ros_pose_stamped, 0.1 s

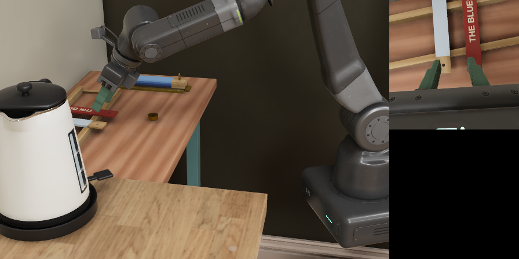R 672 -177 71, 44 -27 -86, -51 -86 1, 46. Camera 743 1129 620, -20 -88 -44, -97 23 -2
pose: {position: {x: 0.6717, y: -0.1769, z: 0.0711}, orientation: {x: 0.930, y: -0.252, z: 0.258, w: 0.074}}
gripper: {position: 0.0457}

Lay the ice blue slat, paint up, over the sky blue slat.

pose: {position: {x: 0.6886, y: -0.1611, z: 0.0550}, orientation: {x: 0.930, y: -0.251, z: 0.260, w: 0.073}}
